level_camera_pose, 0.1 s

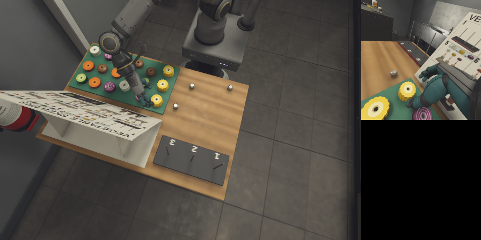R -104 620 322, 39 92 5, 15 0 -99, 58, tips 13 4 105, 18 74 106, 3 75 105. Base. Camera 690, 1 94 34, 100 -1 0
R474655331539592505515500401058t500500500i500500500m500500500 B500500500

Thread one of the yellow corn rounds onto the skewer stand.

R476658331539592505515500401058
